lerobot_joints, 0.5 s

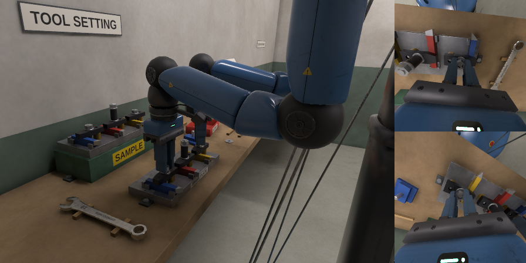R joints -30 -3 106 0 -104 -6, 371 -45 82, 0 0 -100, -59 80 0, 18. L joints -12 -9 112 0 -104 6, 372 155 81, 0 0 -100, 10 100 0, 18. Torso joints 826. Base. Camera 50 645 375, 41 -85 -33, -90 -44 3
{"right_j1.pos": -30.4, "right_j2.pos": -2.6, "right_j3.pos": 106.3, "right_j4.pos": 0.0, "right_j5.pos": -103.9, "right_j6.pos": -6.0, "right_grip.pos": 19, "left_j1.pos": -11.6, "left_j2.pos": -8.8, "left_j3.pos": 112.4, "left_j4.pos": 0.2, "left_j5.pos": -103.7, "left_j6.pos": 6.0, "left_grip.pos": 19, "t1.pos": 826.4, "forward.pos": 0.0, "left.pos": 0.0, "turn_left.pos": 0.0}

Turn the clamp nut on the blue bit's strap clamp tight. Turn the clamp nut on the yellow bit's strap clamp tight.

{"right_j1.pos": -30.5, "right_j2.pos": -2.7, "right_j3.pos": 106.5, "right_j4.pos": 0.1, "right_j5.pos": -103.9, "right_j6.pos": 60.6, "right_grip.pos": 11, "left_j1.pos": -11.7, "left_j2.pos": -8.9, "left_j3.pos": 112.4, "left_j4.pos": 0.1, "left_j5.pos": -103.5, "left_j6.pos": -60.5, "left_grip.pos": 11, "t1.pos": 826.5, "forward.pos": 0.0, "left.pos": 0.1, "turn_left.pos": 0.0}
